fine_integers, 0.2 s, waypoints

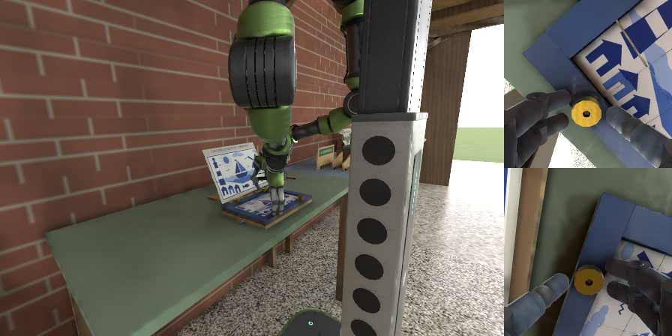R 404 -139 49, -1 0 -100, -91 -41 1, 33, tips 0 -26 146, 12 24 147, -12 24 146. L 211 40 49, 0 0 -100, 72 -69 0, 33, tips 0 25 145, 12 -24 147, -12 -24 146. Base. Camera -235 656 358, 65 -73 -21, -75 -66 -3
40397,-13920,4902,26327,-17011,-107,3318,0,-2605,14557,1152,2430,14654,-1151,2417,14645,21101,3954,4921,28863,12358,11,3250,0,2528,14510,1152,-2417,14665,-1151,-2449,14617,0,0,0

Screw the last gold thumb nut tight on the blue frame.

40398,-13861,5055,28303,-13434,-90,3409,0,-2682,14466,1151,2416,14662,-1151,2365,14634,21061,3978,5019,27013,16110,-76,3213,0,2508,14507,1151,-2434,14659,-1152,-2496,14613,1,27,2
